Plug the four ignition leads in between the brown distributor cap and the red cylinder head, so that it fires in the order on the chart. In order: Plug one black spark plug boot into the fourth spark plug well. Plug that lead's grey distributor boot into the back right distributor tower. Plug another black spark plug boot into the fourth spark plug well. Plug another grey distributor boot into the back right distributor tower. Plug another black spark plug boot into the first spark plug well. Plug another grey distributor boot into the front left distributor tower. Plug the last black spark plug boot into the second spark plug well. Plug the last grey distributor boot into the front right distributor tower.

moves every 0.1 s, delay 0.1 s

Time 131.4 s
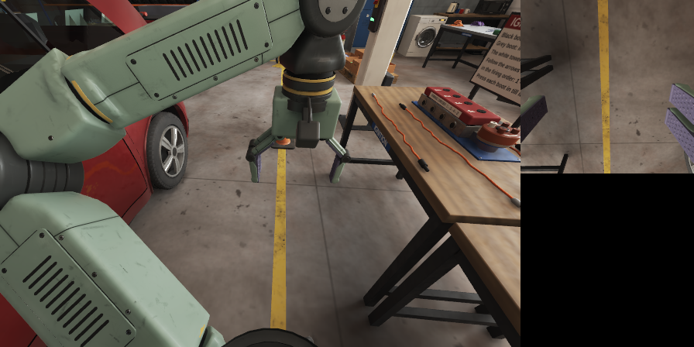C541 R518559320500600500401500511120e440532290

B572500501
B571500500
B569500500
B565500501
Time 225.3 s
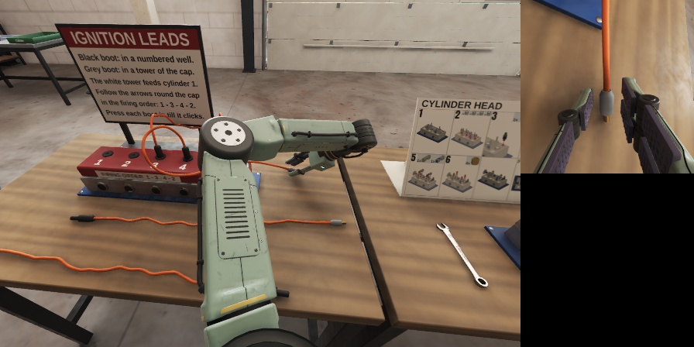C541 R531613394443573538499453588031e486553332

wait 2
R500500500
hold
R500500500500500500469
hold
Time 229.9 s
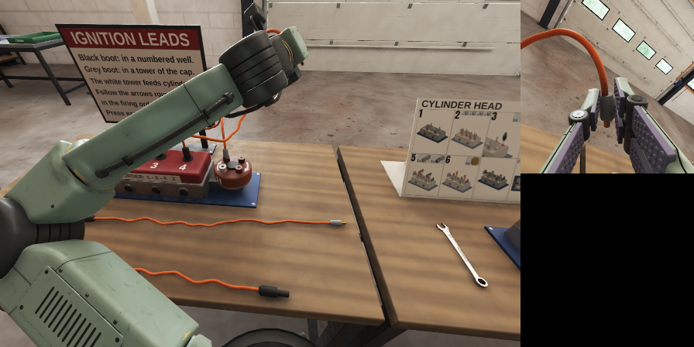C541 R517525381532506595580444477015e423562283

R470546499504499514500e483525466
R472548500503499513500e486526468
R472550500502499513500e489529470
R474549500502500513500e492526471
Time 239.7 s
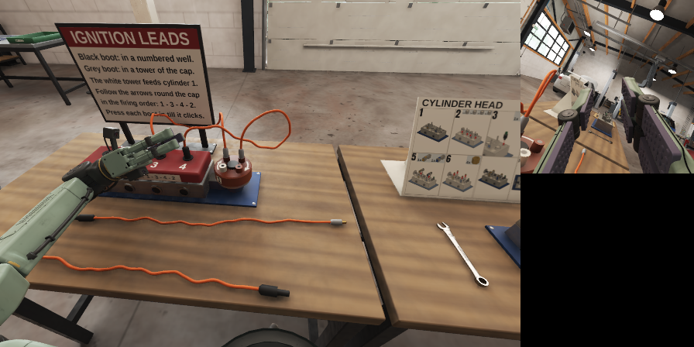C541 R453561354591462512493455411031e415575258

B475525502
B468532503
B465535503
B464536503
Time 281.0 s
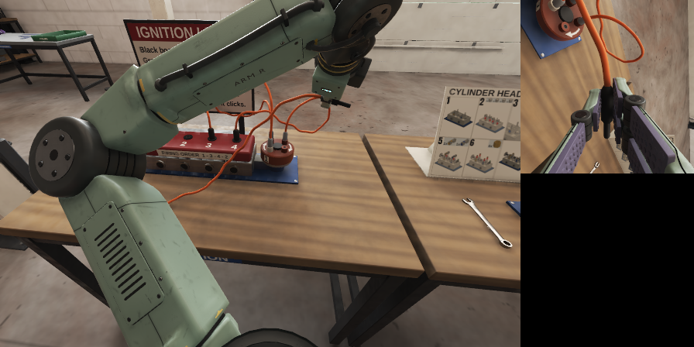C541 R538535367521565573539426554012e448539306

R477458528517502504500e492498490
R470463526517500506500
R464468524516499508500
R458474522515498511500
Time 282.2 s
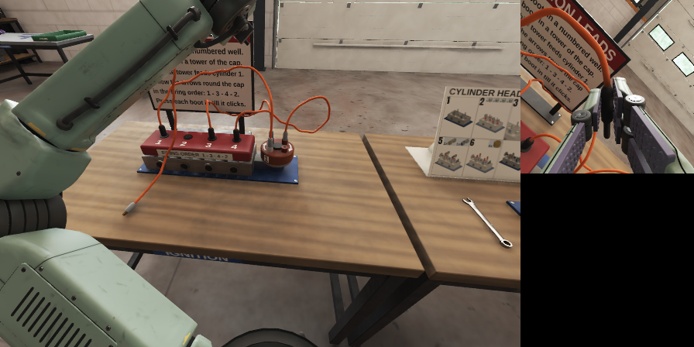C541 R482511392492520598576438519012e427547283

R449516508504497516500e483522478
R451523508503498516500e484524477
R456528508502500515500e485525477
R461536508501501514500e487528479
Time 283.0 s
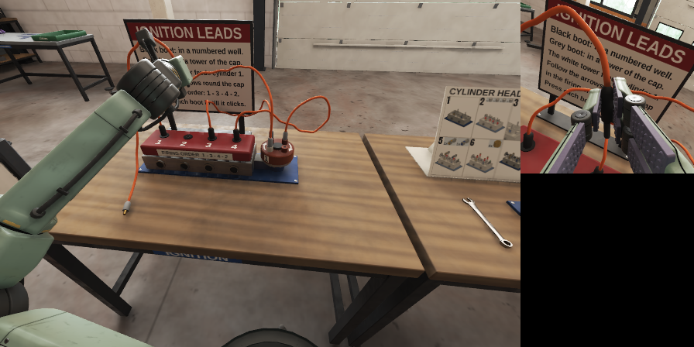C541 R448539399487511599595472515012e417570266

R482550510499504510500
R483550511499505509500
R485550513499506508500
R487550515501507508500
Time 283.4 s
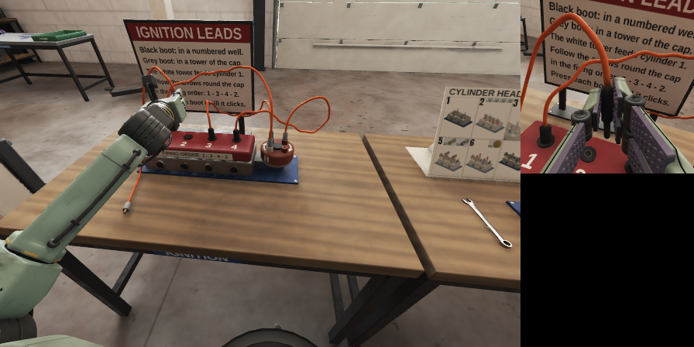C541 R440561404493511599599486508012e416581261

R491549517503508509500
R495538517505509508500
R499526515506509506500
R501516511505508504500
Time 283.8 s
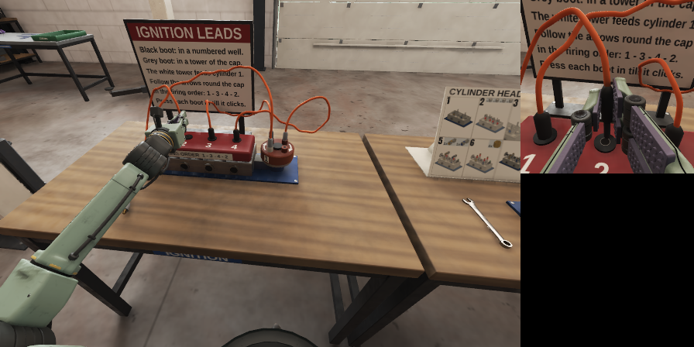C541 R438578411505504600600497495012e417590262

R502509507504506503500
R501503503503503501500
hold
R500499500500500500500
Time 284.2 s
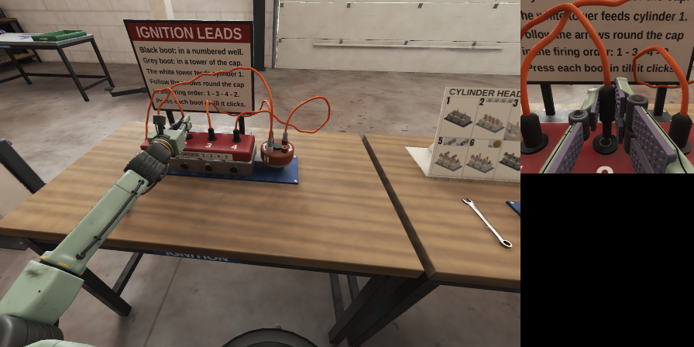C541 R439580413511500599599500489016e417591263

hold
hold
hold
hold
hold
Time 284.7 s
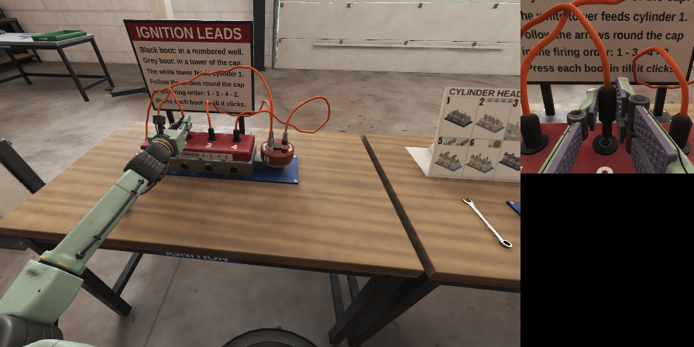C541 R439580413511501599599500489018e417591263

hold
R499502500
R499504500
R499505500499500500500
R499505501
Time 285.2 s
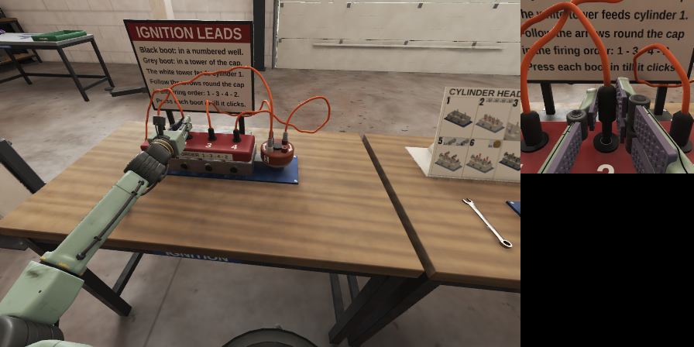C541 R438581413511501599599500489018e417591263

R499505500499500501500
R500506500
R500505500500500500500
R500506500
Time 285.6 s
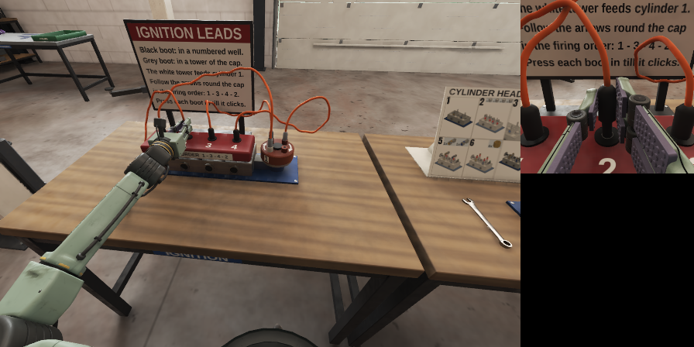C541 R438583413511502599599500489018e417591263

R500506500
R500506500
R500506500
R500508501
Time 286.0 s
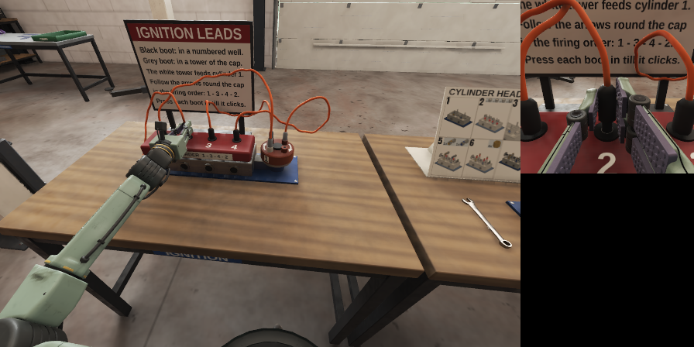C541 R438585413511501599599500489018e417594263

R500509501
R500508501499500500500
R500509501498500500500
R500510501
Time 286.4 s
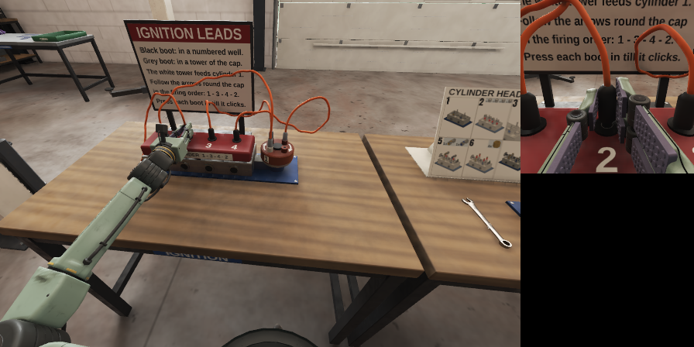C541 R438587413511501599599500489018e417595263

R500512501
R500514501
R500514501
R500511501
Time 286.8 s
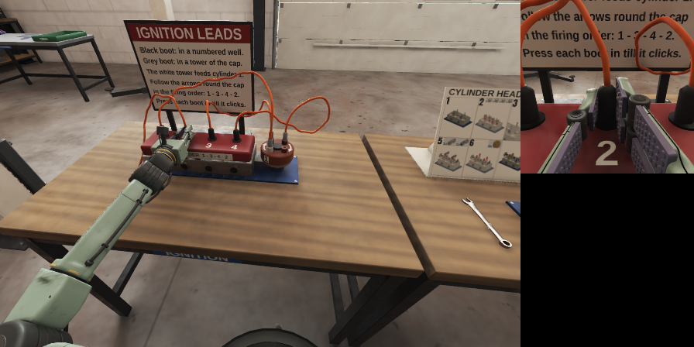C541 R438589413511501599599500489018e418597263

R500509501
R500507501498500500500
R500505501
R500503501499500500500
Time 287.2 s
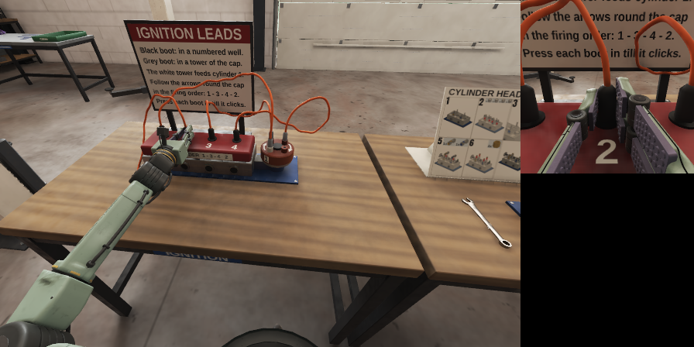C541 R438589413511501599599500489018e418597263

R500500501
R500498501
hold
hold
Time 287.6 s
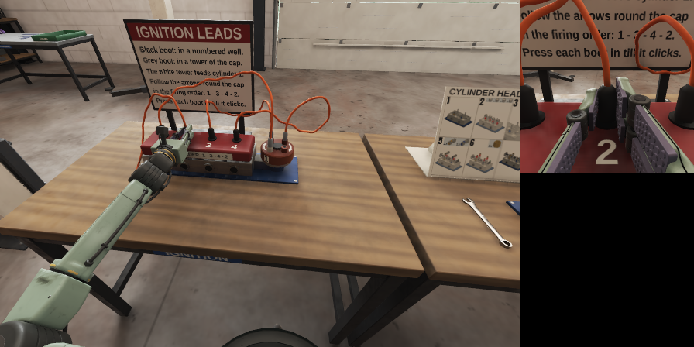C541 R438589413511502599599500489018e418595263

hold
hold
R500498500500500500513
hold
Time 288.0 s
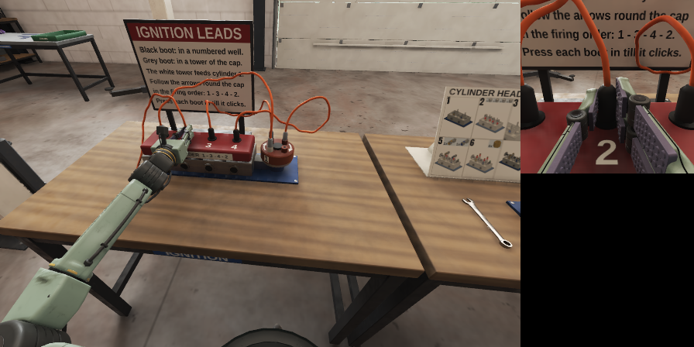C541 R438589413511502599599500489019e418595263

hold
hold
hold
hold
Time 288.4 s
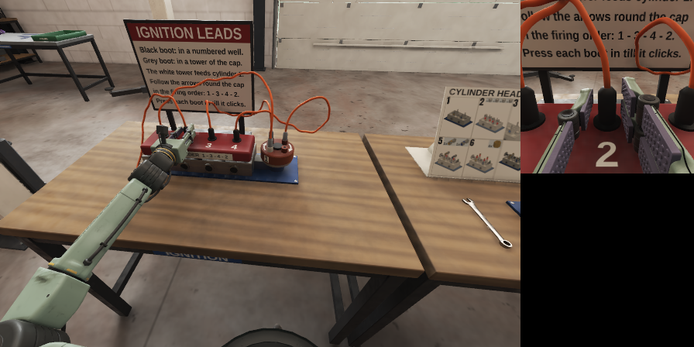C541 R438588413511502599599500489031e418595263

hold
hold
R499500494
R498500484500499500500
R496499474498497501500e497503475
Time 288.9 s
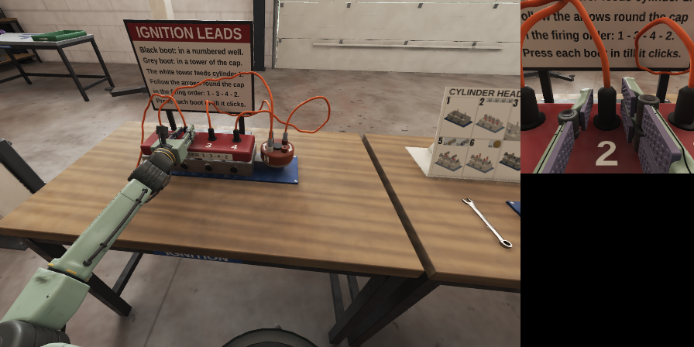C541 R438588411511502599599500489031e417596260

R494498465495494501500e496497467
R492497463492492501500e496490467
R489496467489489500500e497484476
R487497472487486500500
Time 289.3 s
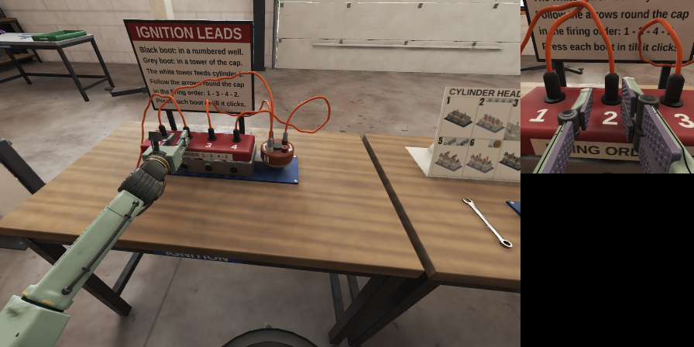C541 R435587396501511599600501499031e416593247

R487498477487486499500
R487499480487486498500
R487500482486486497500
R486501484486487497500
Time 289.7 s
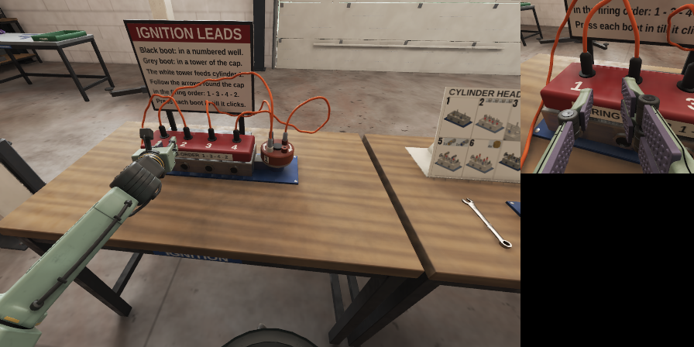C541 R429587387481529594598500520031e415582244

R486502485486488497500
R486502486485489496500
R486502487484490496500
R485503487483491495500
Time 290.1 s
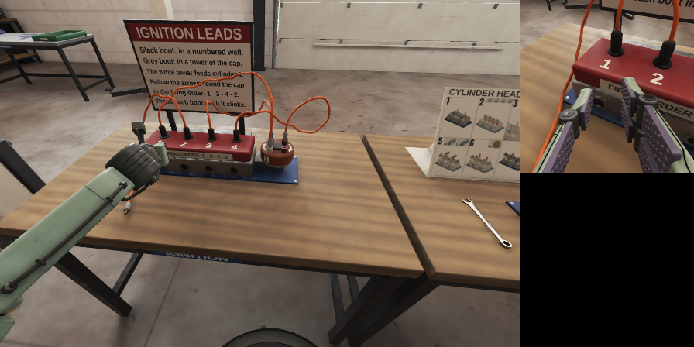C541 R423587380468549581593501536031e415567246

R485504487483492494500
R484504486483493494500
R485504486483495494500
R484504485483496493500
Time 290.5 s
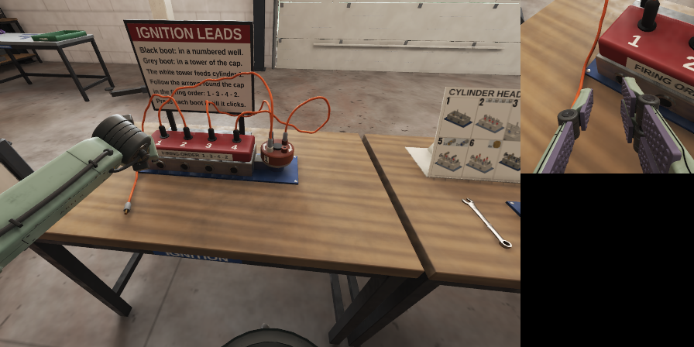C541 R417589374465570562589504546031e417558250

R484505485483497492500
R484506485483499492500
R485507485483500492500
R485507484483500491500
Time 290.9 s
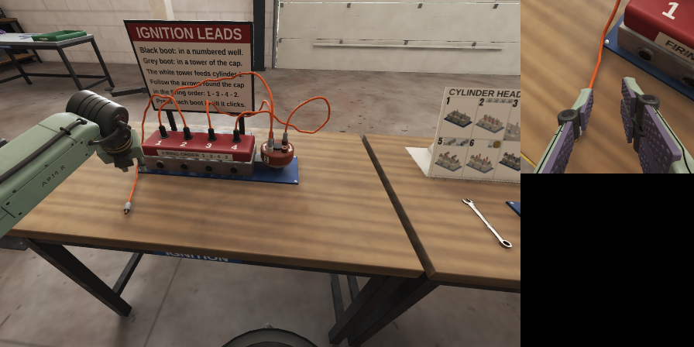C541 R410591368473587542588505547031e418554254

R486509484483501491500
R486512485483502491500
R488515487484503491500e503501521
R491517489485504491500e503504521
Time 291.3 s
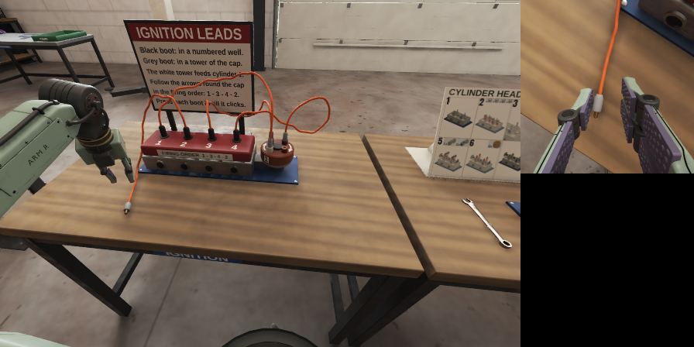C541 R404596361486597519590504544031e419554262

R495519493488504492500e503505519
R497520496490504493500e502508518
R499518498493503495500
R500512500496502497500
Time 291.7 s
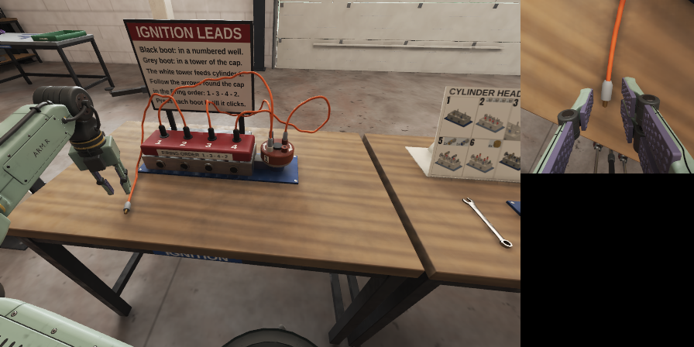C541 R402604358499600503593500538031e419558269

R500507500
R500501501499500500500
R500500500
hold
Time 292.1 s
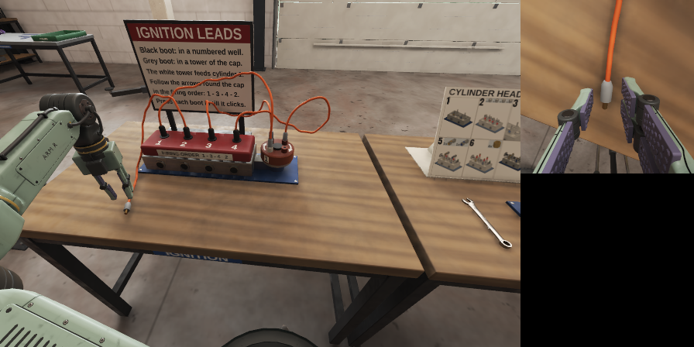C541 R402606358501600500593500536031e420559271

R500504499
R500513500500501501500
R500520500500502501500
R500521500500502500500
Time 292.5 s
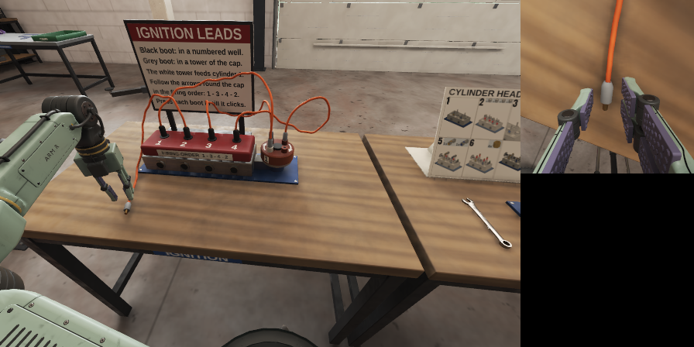C541 R402610358500600500593500536031e419561270

R500517499501502500500e498505496
R501512500e499502496
R501507500e499503499
R500504500
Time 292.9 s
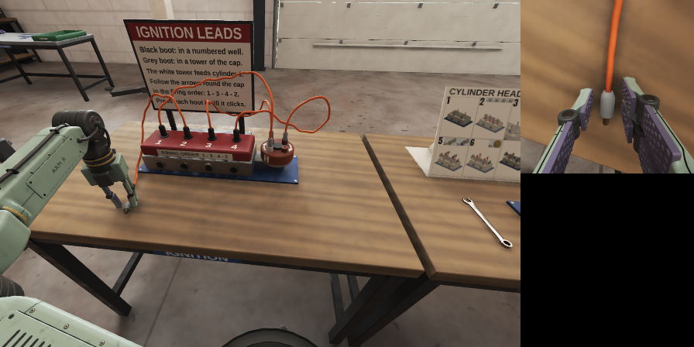C541 R402616358500600500594500534031e418563269

hold
R500500500
hold
R500499500500500500469
R500500500
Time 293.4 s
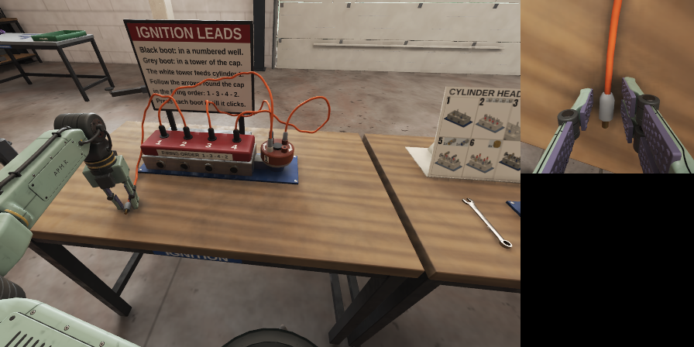C541 R402617358500600500594500534031e418563269

hold
hold
hold
hold
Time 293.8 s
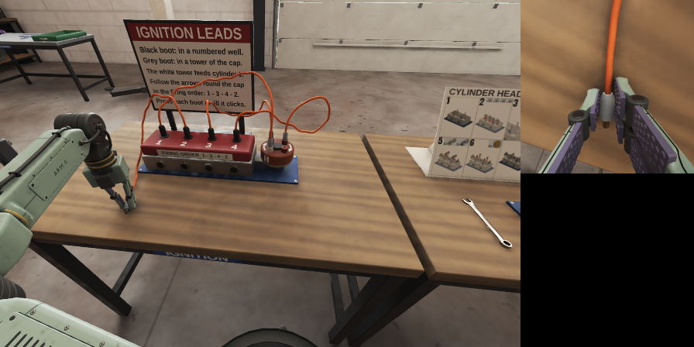C541 R402617358500600500594500534015e418563269

hold
hold
R500495500
R500484500501498502500
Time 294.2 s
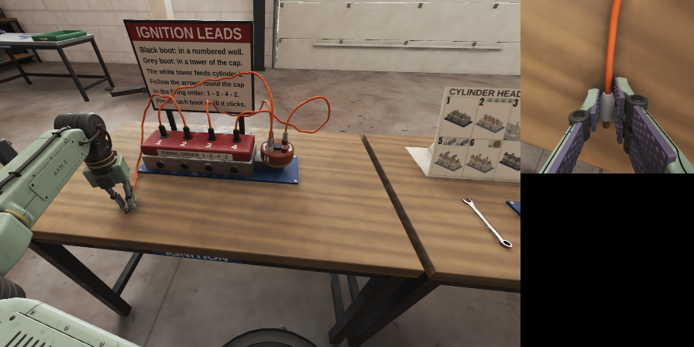C541 R402617358500600500594500534015e418563269

R500472500503496503500
R501461500507497504500e501480487
R503453500510498504500e501477481
R506450500512499504500e501479479
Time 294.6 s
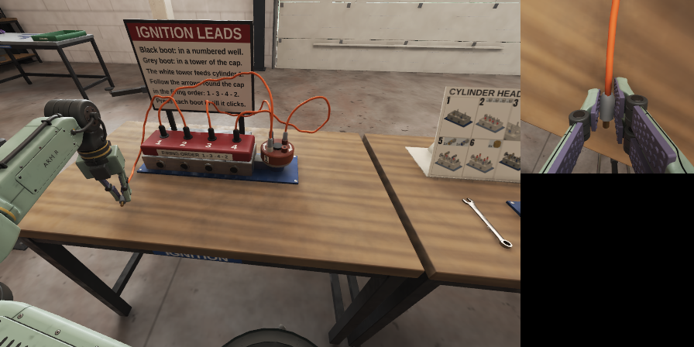C541 R402603358494600508593502537015e419555264

R508448500513500505500e502480476
R510448500513501505500e503481477
R513449500514501505500e503484478
R516449501515501505500e503487478
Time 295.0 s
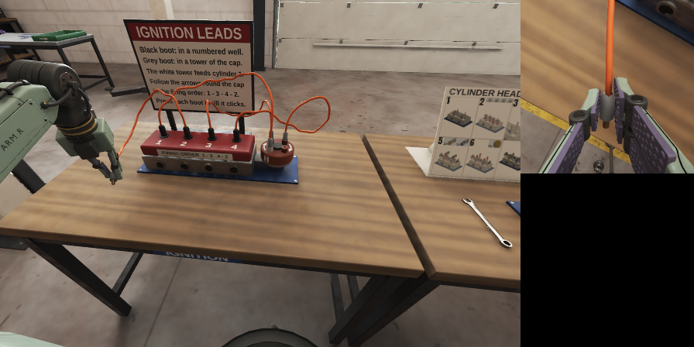C541 R406581358487596527593502538015e420547254

R520453502515502504500e500497483
R526455504515503504500e498504488
R533460505515503505500e499502490
R539467506515504504500e500499491
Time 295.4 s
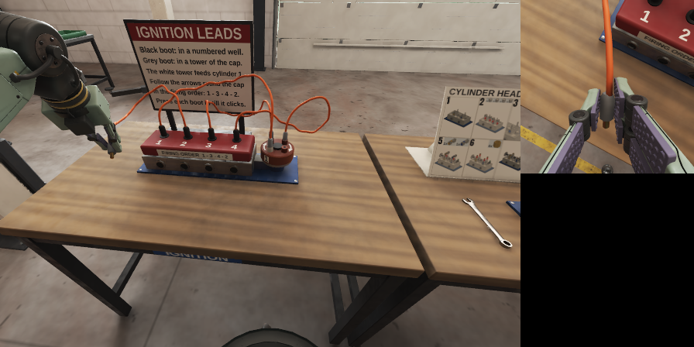C541 R416561359482586548594500535015e420546248

R544472507515505503500e500499493
R546478508514505503500e500500496
R549483509513506503500
R552485509513506502500e500500502
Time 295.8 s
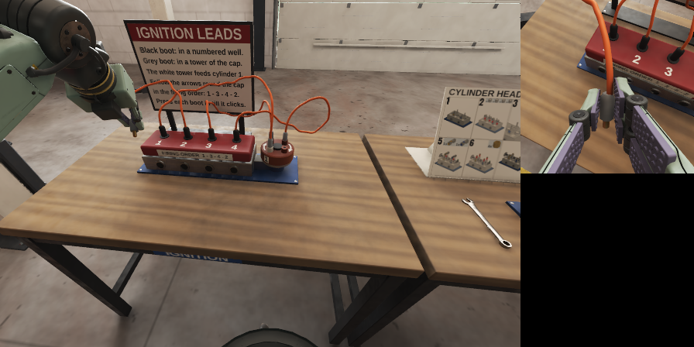C541 R435549362481573566596499529015e420546246

R552488509513506501500e501498504
R552491509512507501500e501498507
R553493509512507502500e500500511
R553496509512507501500e500501514
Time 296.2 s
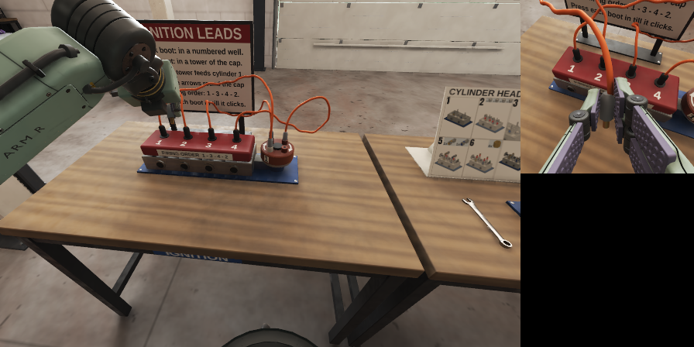C541 R457545366485559579598497520015e421545249

R554499509512508501500e501500516
R552501508511508501500e501500518
R552504508510508500500e502500522
R552508510510508500500e503501526
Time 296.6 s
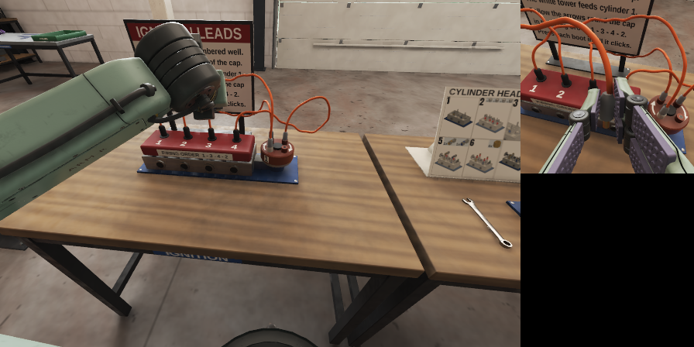C541 R480544370493545589600497509015e421544258

R551513511510508500500e504503529
R549517512509508500500e505505532
R547521513508508500500
R545525514508508501500
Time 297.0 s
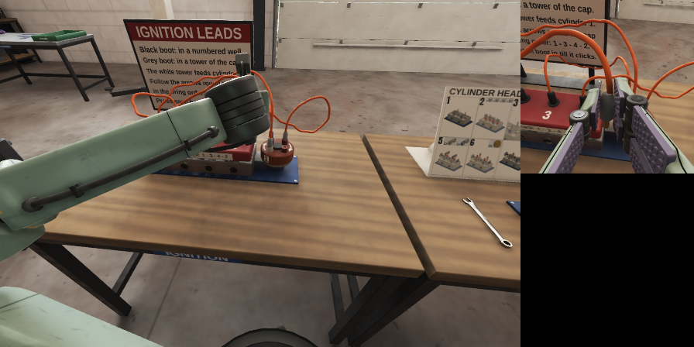C541 R502550375504532595600496497015e424545272

R540528516508507501500
R536532519509506500500
R529535523509504500500
R521538527510502500500
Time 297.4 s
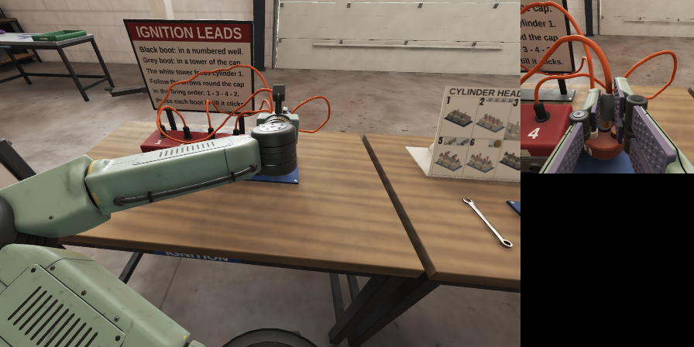C541 R519563382513521597599498487014e428555290

R512537527510500500500
R504534523511498500500
R499527516510497500500
R497518508508498499500
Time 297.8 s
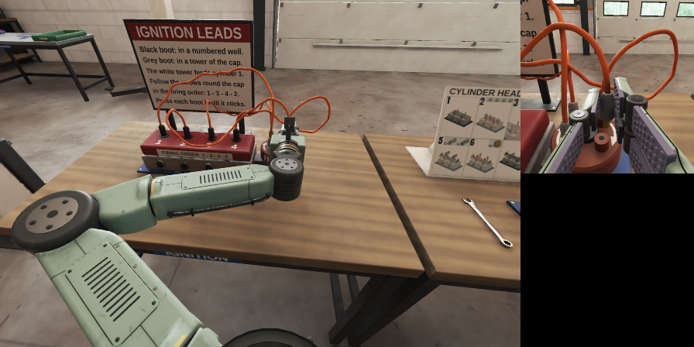C541 R524578393512506599599500488014e432572300

R496510504506499499500
R498504501
hold
R500500500500500501500
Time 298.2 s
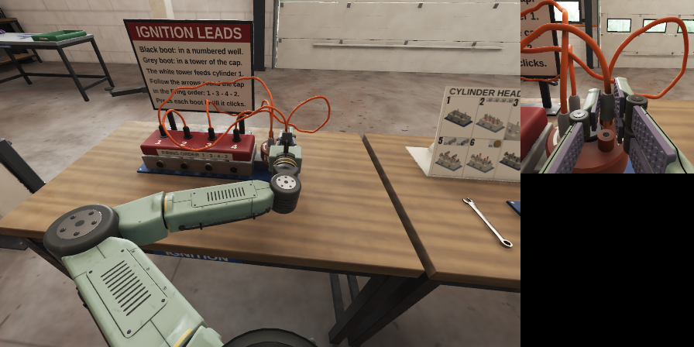C541 R523581394511498599599499489014e432577300

hold
hold
hold
hold
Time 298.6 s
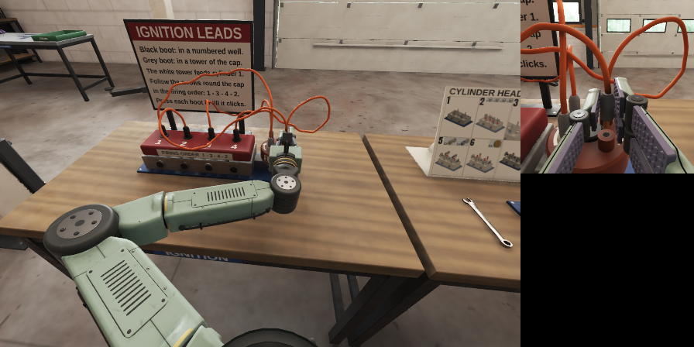C541 R523581394511499599599500489014e432577300

hold
hold
hold
hold
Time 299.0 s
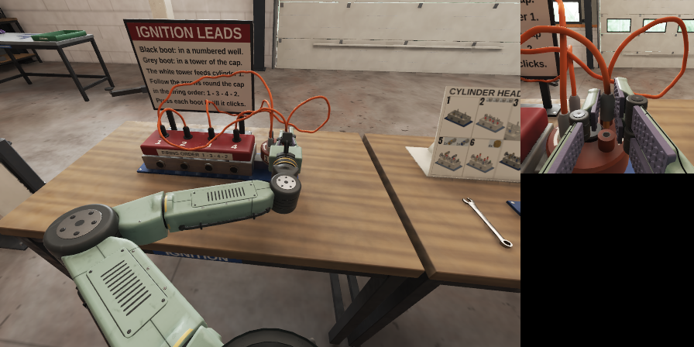C541 R523581394511499599599500489014e432577300

hold
hold
hold
hold
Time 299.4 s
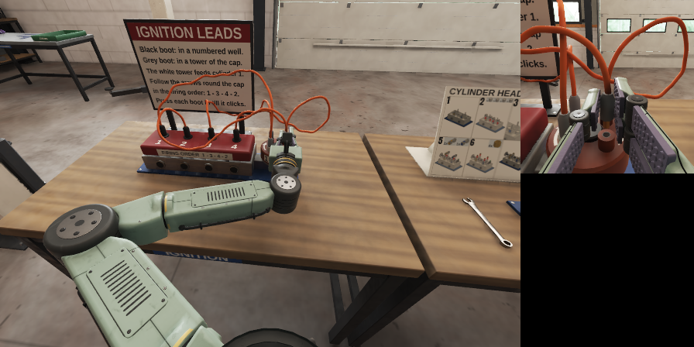C541 R523581394511499599599500489014e432577300

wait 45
R500502500500500499500
R500504500
R499504501499500499500
R499504501
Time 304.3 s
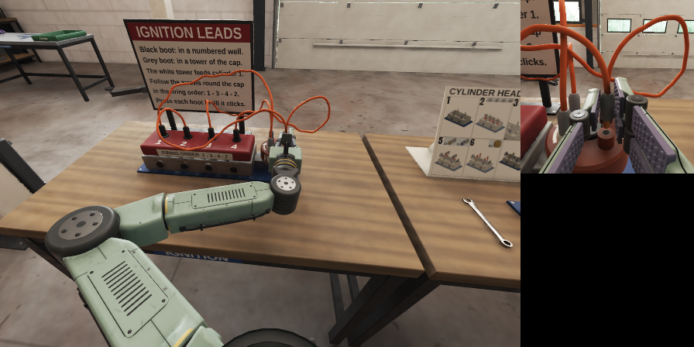C541 R522583394511499599599498489014e432578300

R500504500499500499500
R500504500
R500504500
R500505500
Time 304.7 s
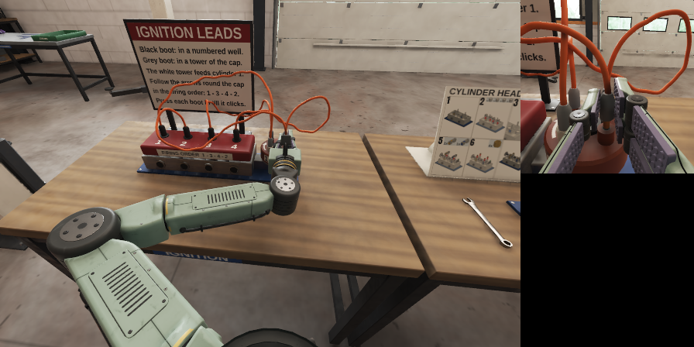C541 R522584395511500599599497489014e432579300

R500505500
R500506501499500500500
R500507501
R500508501
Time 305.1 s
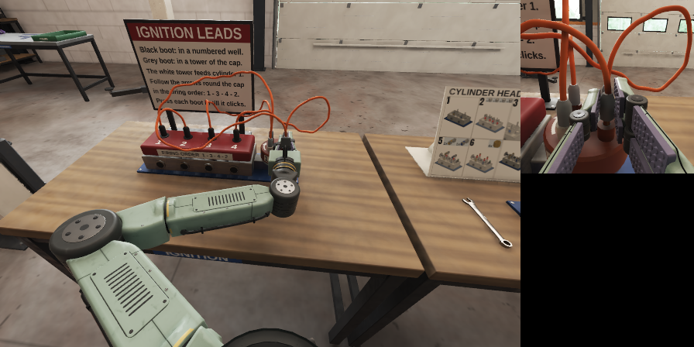C541 R522586395511500599599497489014e432581301

R500507501
R500509501
R500511501498500500500
R500512501
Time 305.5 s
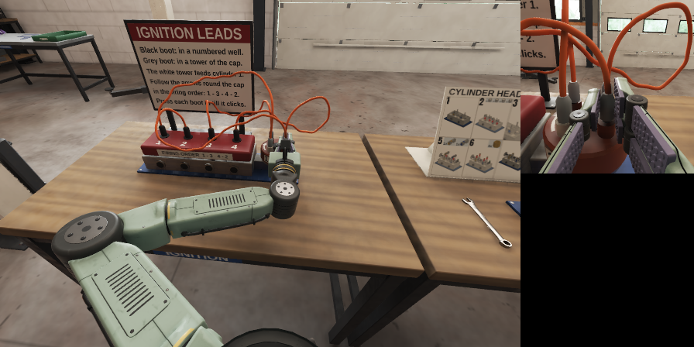C541 R522587395511499599599497489014e432582301

R500513501
R500510501
R500509501
R500506501
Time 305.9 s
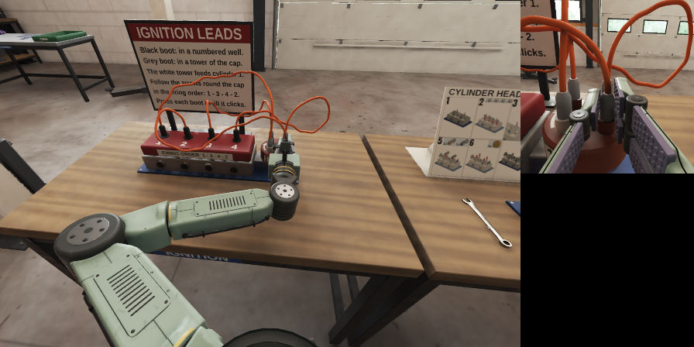C540 R522588395511498599599497489014e432583301

R500504501498500501500
R500502501
R500500501
R500499501499500500500
